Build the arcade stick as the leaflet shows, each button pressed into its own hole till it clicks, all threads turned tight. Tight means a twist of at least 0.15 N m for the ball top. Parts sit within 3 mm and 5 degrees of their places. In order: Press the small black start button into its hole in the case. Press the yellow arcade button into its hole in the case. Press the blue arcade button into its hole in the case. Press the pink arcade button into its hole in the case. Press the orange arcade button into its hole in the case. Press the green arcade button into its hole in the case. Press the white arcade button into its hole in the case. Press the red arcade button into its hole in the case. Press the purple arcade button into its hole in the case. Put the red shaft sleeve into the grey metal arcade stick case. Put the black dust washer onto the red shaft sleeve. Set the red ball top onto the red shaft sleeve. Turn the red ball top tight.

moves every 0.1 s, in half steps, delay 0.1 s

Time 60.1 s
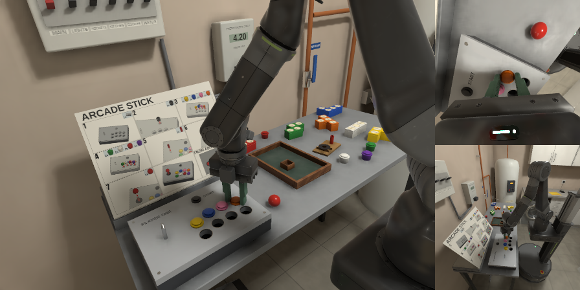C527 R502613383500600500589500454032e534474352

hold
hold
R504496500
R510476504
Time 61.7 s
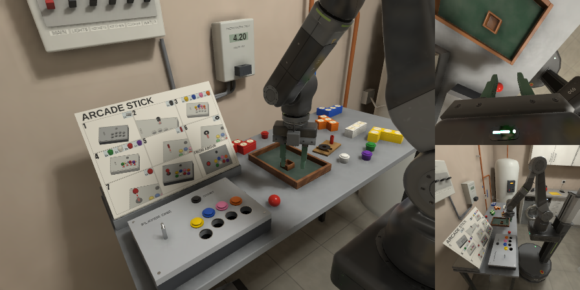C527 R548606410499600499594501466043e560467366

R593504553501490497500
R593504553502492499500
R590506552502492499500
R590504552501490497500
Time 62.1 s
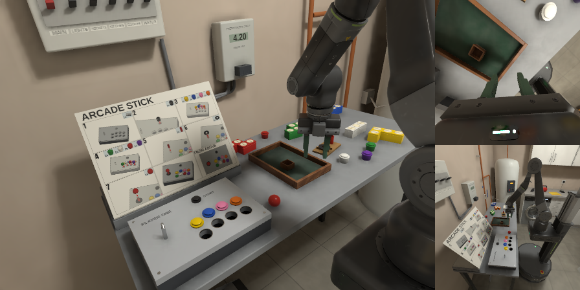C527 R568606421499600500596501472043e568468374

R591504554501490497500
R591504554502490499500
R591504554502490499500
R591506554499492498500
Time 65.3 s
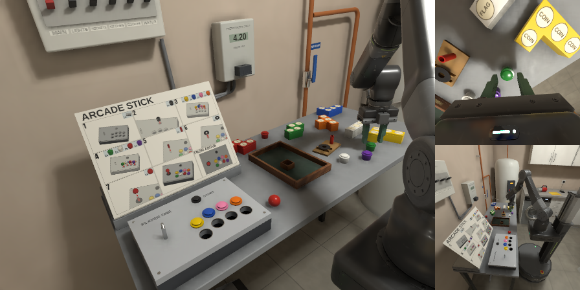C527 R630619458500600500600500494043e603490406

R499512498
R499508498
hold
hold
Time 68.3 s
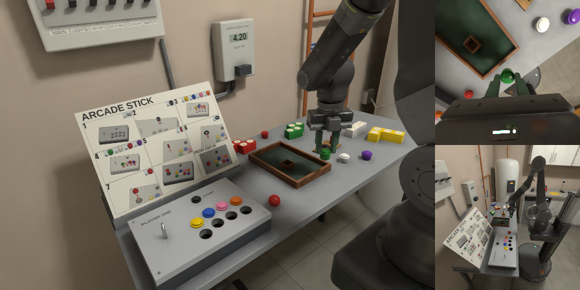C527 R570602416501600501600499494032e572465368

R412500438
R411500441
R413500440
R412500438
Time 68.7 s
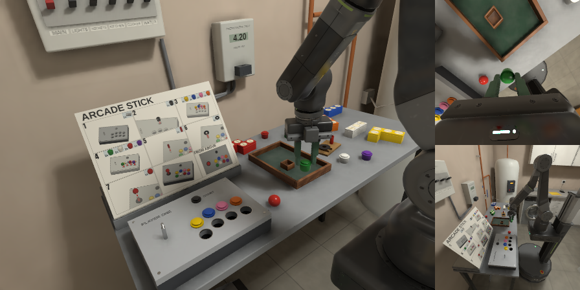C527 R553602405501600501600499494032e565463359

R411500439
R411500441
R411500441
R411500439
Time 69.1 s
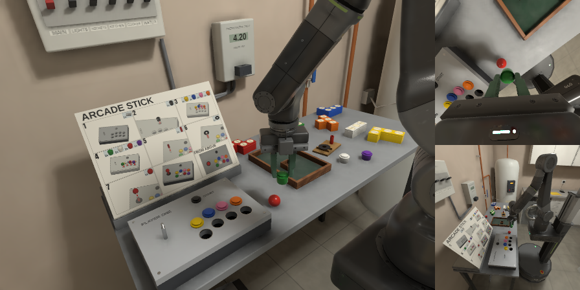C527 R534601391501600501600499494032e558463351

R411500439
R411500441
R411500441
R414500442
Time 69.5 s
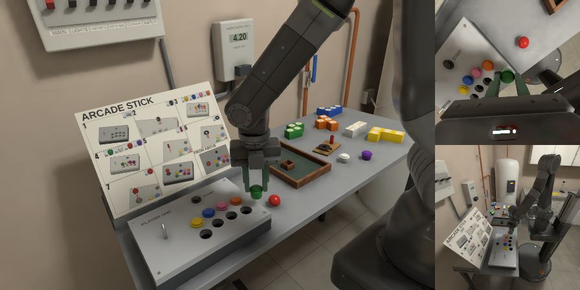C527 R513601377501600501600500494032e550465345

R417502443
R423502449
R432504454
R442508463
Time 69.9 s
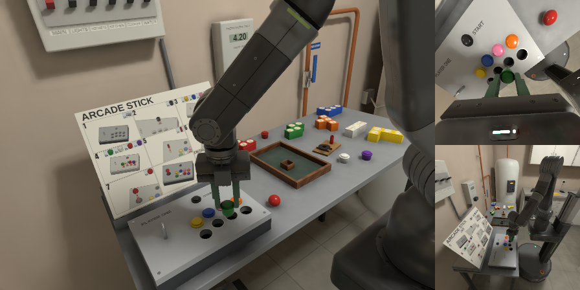C527 R495601364500600501600500494032e542468339

R453510469
R467514477
R482518488
R494518496
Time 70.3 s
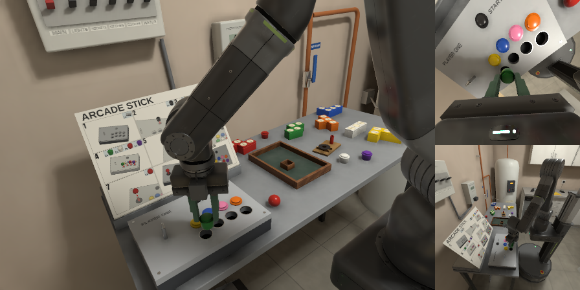C527 R485602358500600501600500494032e535471336

hold
R502502499
hold
hold
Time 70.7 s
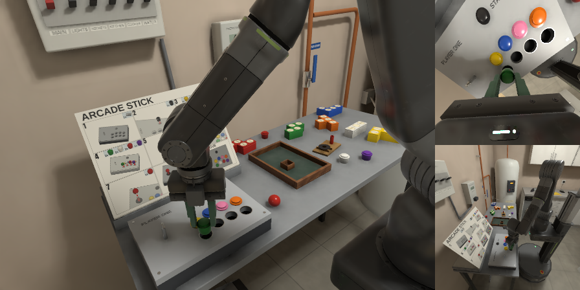C527 R483605357500600500600500494032e533472336

hold
R503502501
R503502503
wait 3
R503510501
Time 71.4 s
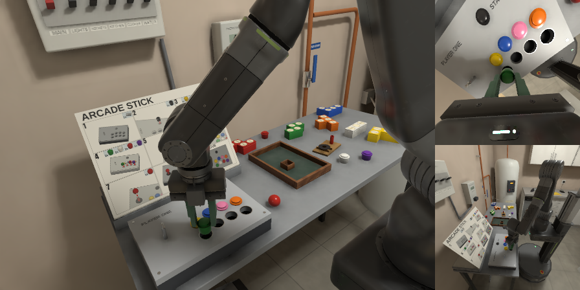C527 R483605357500600500600500494032e533472336

R503518501
R503522501
R503522501
R503522501
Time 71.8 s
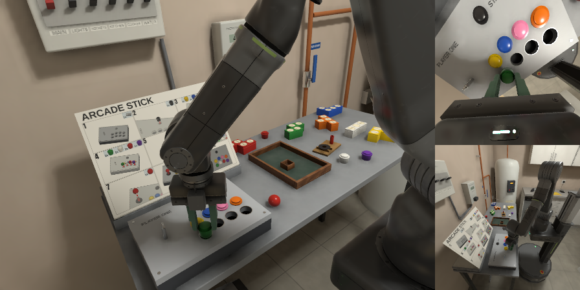C527 R483608357500600500600500494032e531473336

R504524500
R504522498
R503520501
R503516501
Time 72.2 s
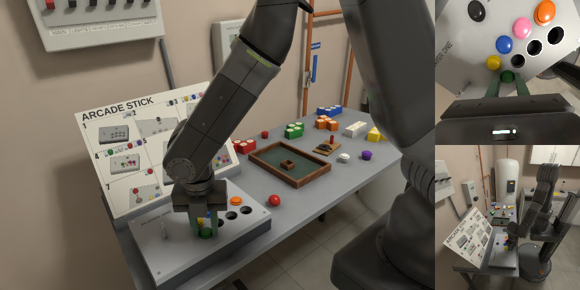C527 R483612357500600500600500494032e527476336

hold
R503506501
R504498500
R504496500
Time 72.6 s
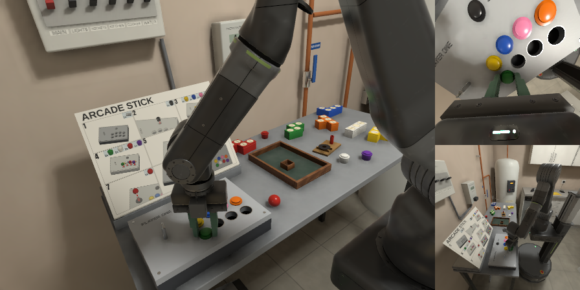C527 R483613357500600500600500494032e527476337

hold
hold
R503500501500500500500
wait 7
R502502499500500500511
hold
hold
hold
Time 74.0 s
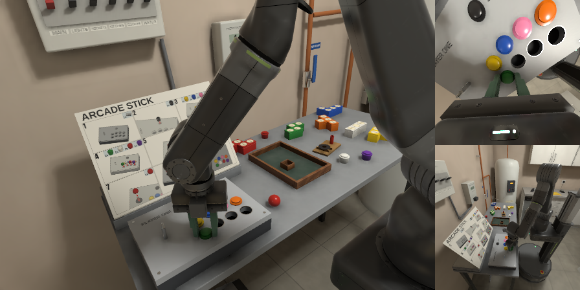C527 R483613357499600500600501494032e527476336

hold
hold
R503494503
R511476506
R524462516
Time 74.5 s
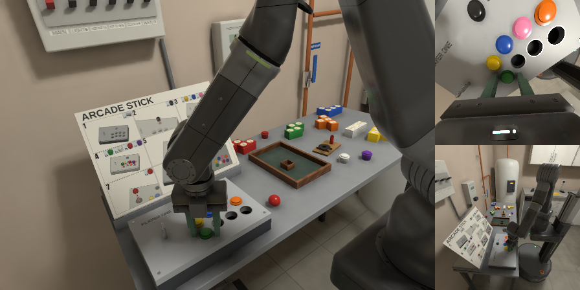C527 R483612357500600500600500494043e528476337

R546466533500500500500
R567480548
R582492558
R588498563
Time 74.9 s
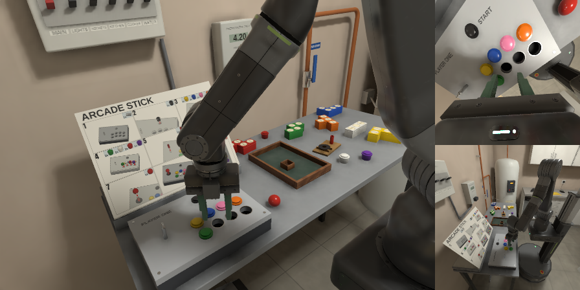C527 R492606364500600500600500494043e537470340

R589502565
R591504565
R591504565
R591504565
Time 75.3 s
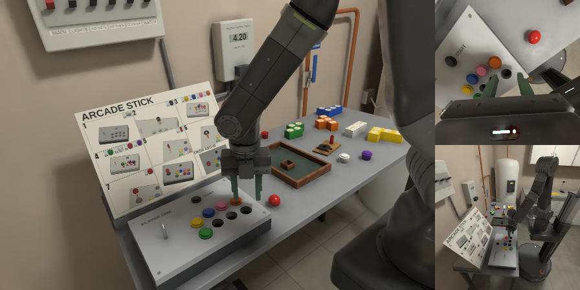C527 R511605378499600500600501494043e546467347

R589504565
R589506565
R589506565
R589504565
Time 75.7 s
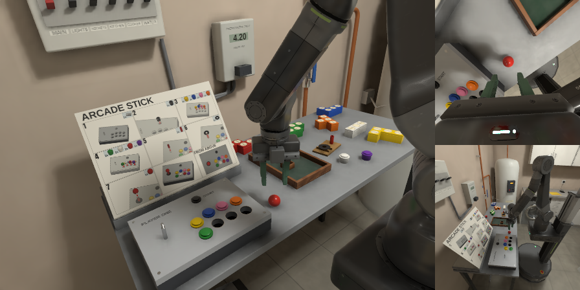C527 R531606392499600500600501494043e553466356

R589504565
R590506567
R592506566
R589504565
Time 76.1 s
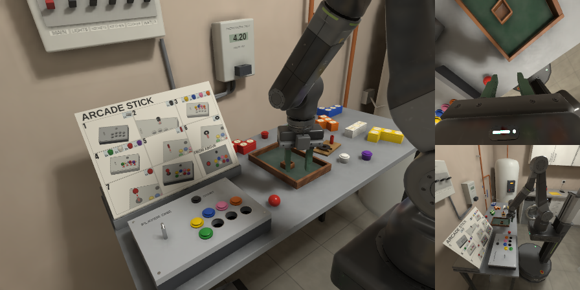C527 R550607406499600500600501494043e561466365

R589504565
R589506565
R589506565
R589504565
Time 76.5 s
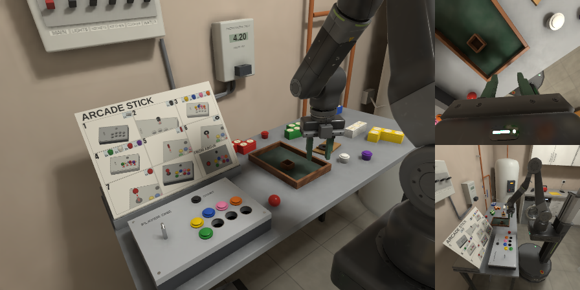C527 R569607420499600500600501494043e570468375

R586506562
R581508560
R571510553
R561514544
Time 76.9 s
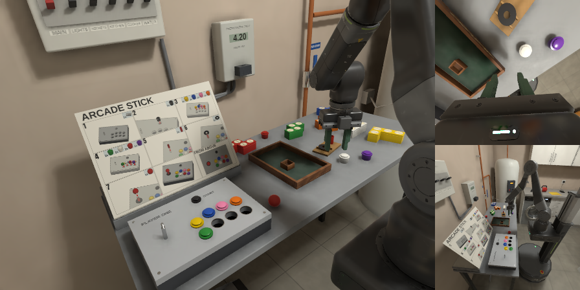C527 R586608432499600500600501494043e579472385

R548520534
R534526525
R519528514
R506524504
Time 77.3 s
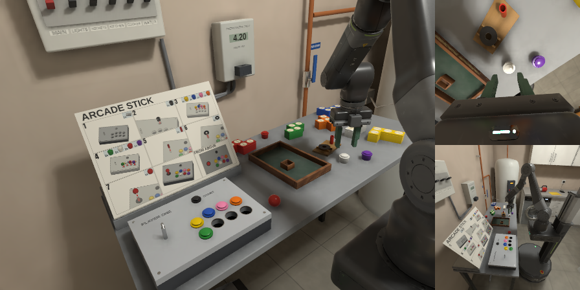C527 R599612442499600500600501494043e585477393

R499514498
hold
hold
hold
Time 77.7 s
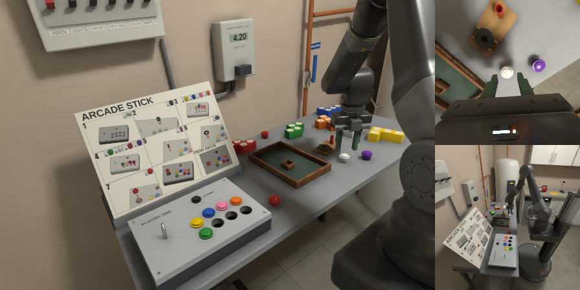C527 R600616442500600500600500494043e585479396

hold
hold
R497500497
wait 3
R498514496
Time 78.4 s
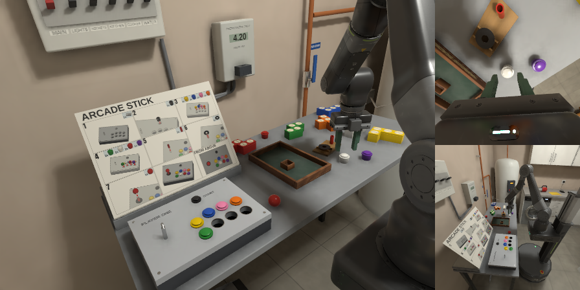C527 R599615442500600500600500494043e585479396

R498526496
R499528498
R499524498
R499518498
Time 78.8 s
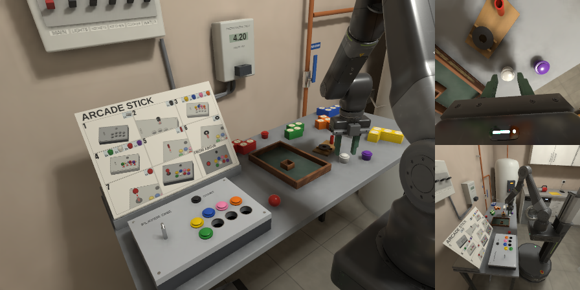C527 R599620442500600500600500494043e585481399

R499512498
R499506498
R501504497
hold
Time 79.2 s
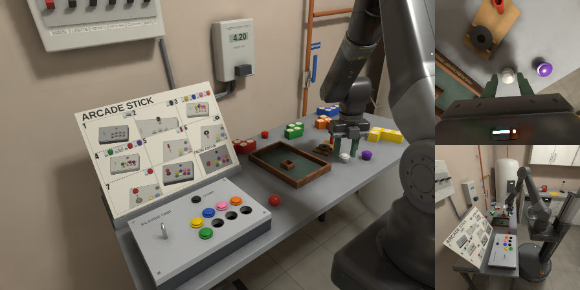C527 R599622442500600500600500494043e585483401

hold
hold
hold
R499498498
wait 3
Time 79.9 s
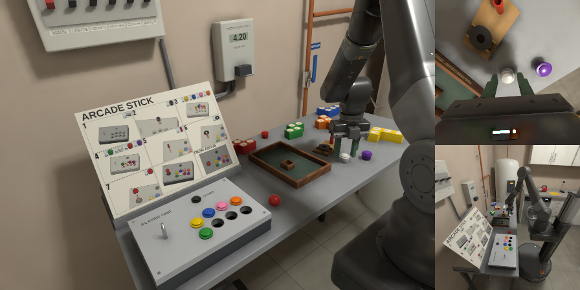C527 R599622442500600500600500494043e585483401

R499502498500500500460
R498502496500500500460
R498500496500500500460
R499500498
R499500498500500500490
R499502498500500500490
R499488498500500500490
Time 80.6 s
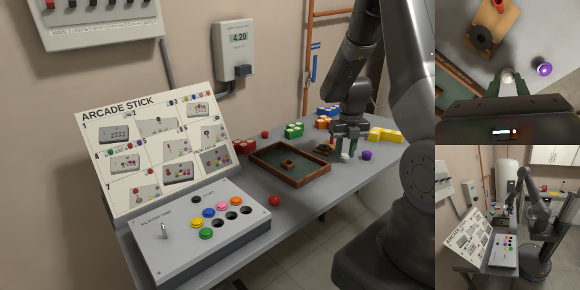C527 R599622442500600500600500494032e585483401

R499468498
R493446492
R481430484
R461430468
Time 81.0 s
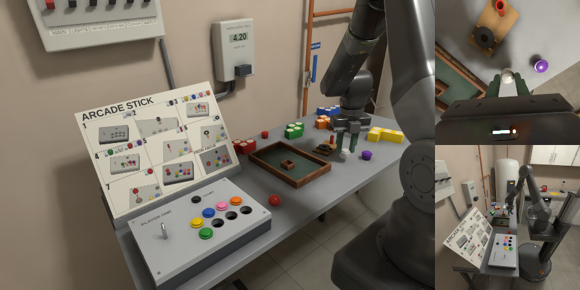C527 R599616442500600500600500494032e584479395

R438444454
R421464444
R414484438
R414494436
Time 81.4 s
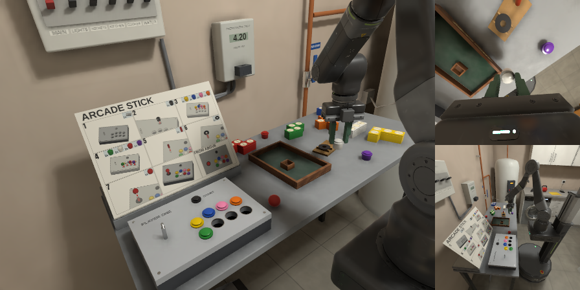C527 R589604435500600500600500494032e579470380

R412498437
R412500437
R412500437
R412500437
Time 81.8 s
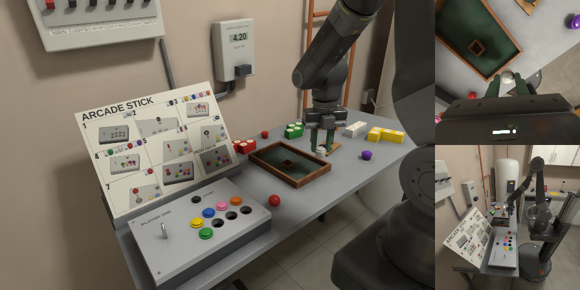C527 R567602419500600500600500494032e571466370

R412500437
R412500437
R412500438
R412500437
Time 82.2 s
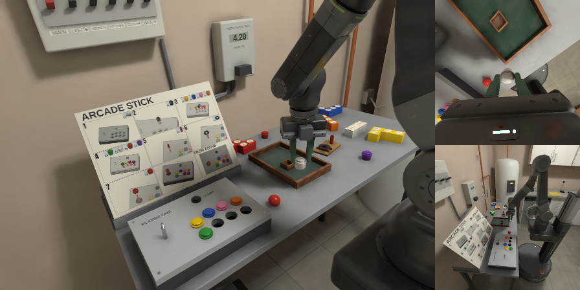C527 R548601406500600500600500494032e564464360

R412500437
R412502437
R412502438
R412500438
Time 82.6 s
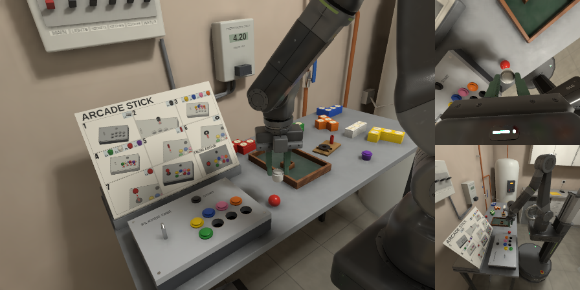C527 R529601392500600500600500494032e557464353

R410500437
R412500438
R416502441
R424502447
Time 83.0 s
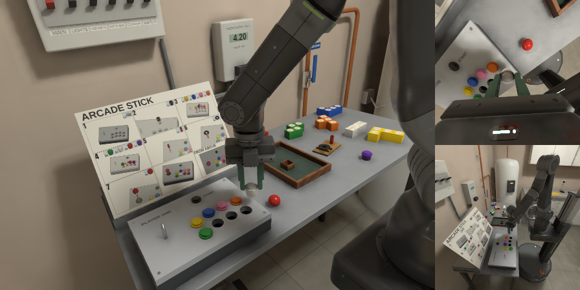C527 R510600379500600500600500494032e549465346

R434504454
R443508461
R452512468
R467516477500500500500
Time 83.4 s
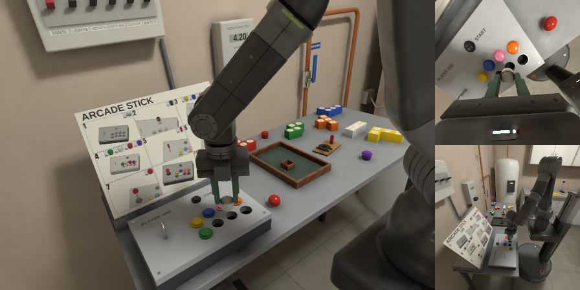C527 R496601369500600500600500494032e542468341

R481520486
R493516494
R499508498
hold
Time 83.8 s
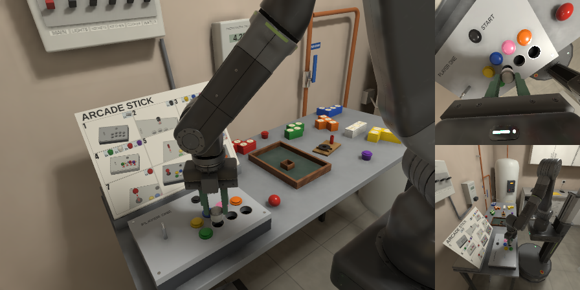C527 R490604364500600500600500494032e537470340

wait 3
R503502503
hold
R505502502
hold
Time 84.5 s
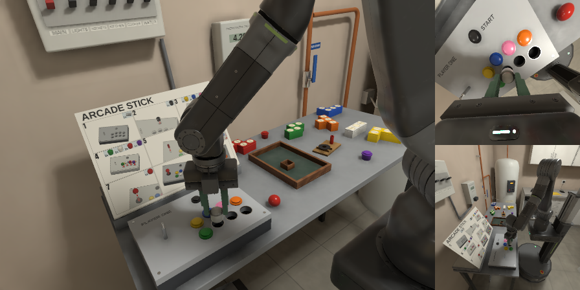C527 R490605365500600500600500494032e536471340

hold
hold
R499508498
R498518496
R501522497
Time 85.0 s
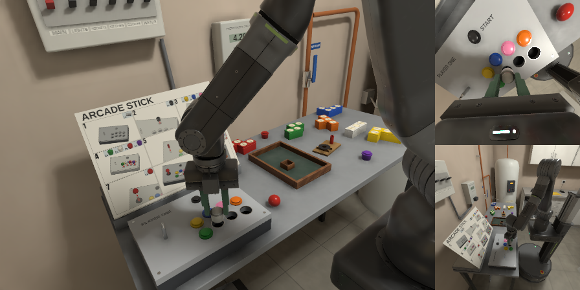C527 R490605365500600500600500494032e536471340

R502522499
R503522501
R503524501
R502522499
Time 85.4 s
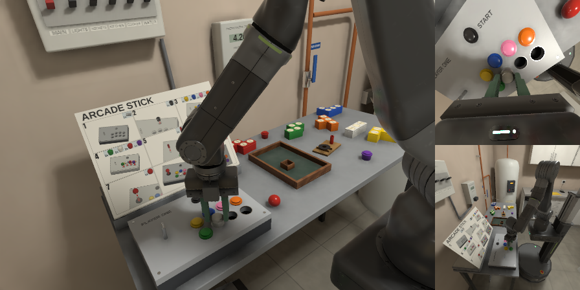C527 R490610364500600500600500494032e532473341

R502520499
R502514499
R502512499
R502504499
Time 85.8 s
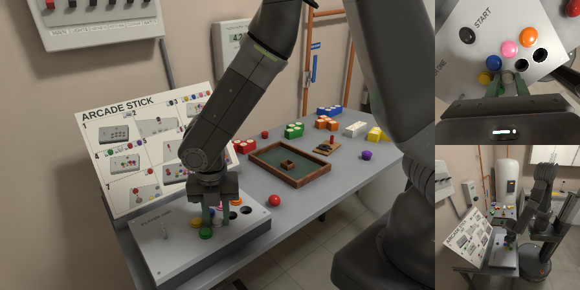C527 R490613365500600500600500494032e529475341

R502496499
R502494499
hold
hold
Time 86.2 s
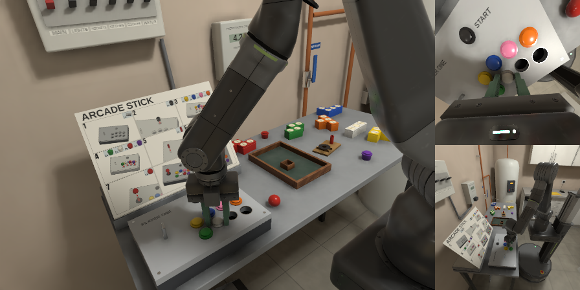C527 R490613365500600500600500494032e530475341

R502500499
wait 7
R502502499500500500511
hold
hold
hold
hold
R503500501
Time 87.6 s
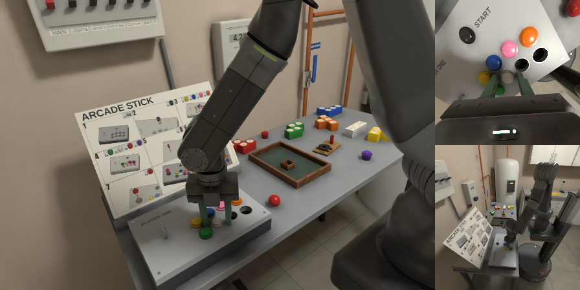C527 R490613365500600500600500494043e529475341

R503494503
R506476509
R511460521
R523464551500496500500
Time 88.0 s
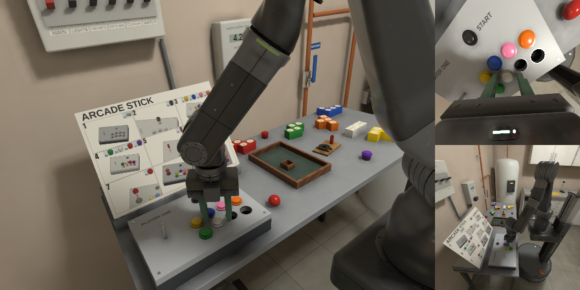C527 R490609366500600500600500494043e532473341

R532480578500492500500
R537492595503484501500
R540498603503478501500
R540502605502474499500
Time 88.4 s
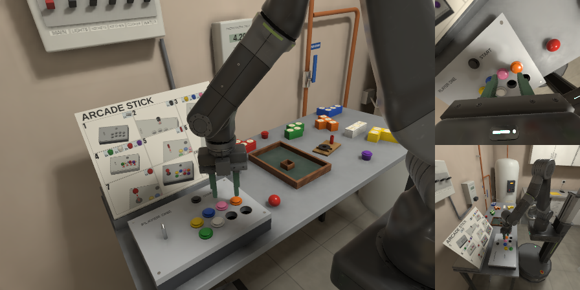C527 R497605383500600501600500503043e538471348

R540506605504474498500
R540506605504474500500
R542504604504474500500
R541504606504472500500
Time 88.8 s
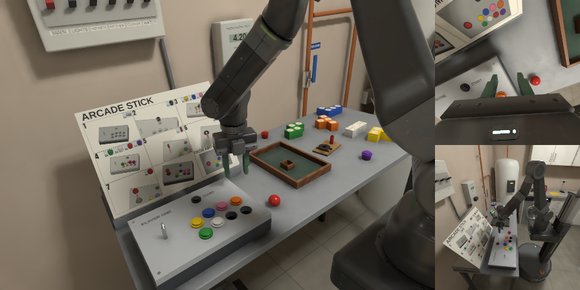C527 R506605406499600502597500523043e540473361

R540504605504472500500
R540506605504474500500
R540504605504474500500
R540504605504474500500
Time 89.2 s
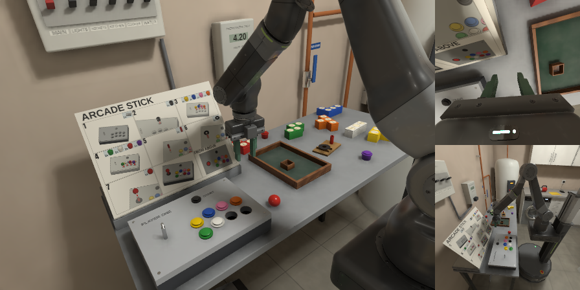C527 R514606429498600504591500542043e543476374

R540504603505474502500
R540504603503474503500
R540504603503474501500
R540504603503474501500
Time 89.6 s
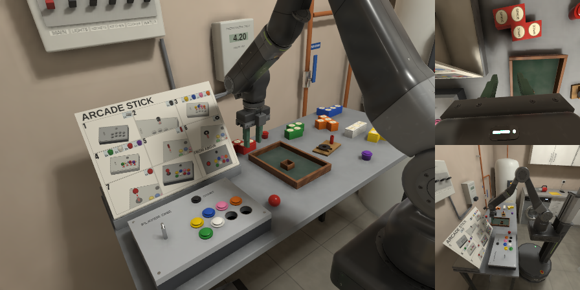C527 R523607453495600505581501559043e547482387

R540504603503474501500
R540502603505474502500
R539504601505474502500
R537504597503474501500
